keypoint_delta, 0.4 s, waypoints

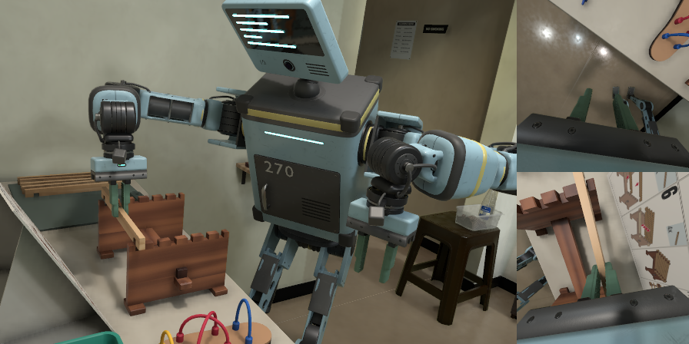R -272 377 911, 8 99 -12, -85 0 -52, 11. L 246 365 715, -1 100 0, -78 -1 63, 39. Base. Camera 546, 3 27 96, 99 -10 0

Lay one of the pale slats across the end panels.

R500523500491501496508500506 L500500500 B500500500
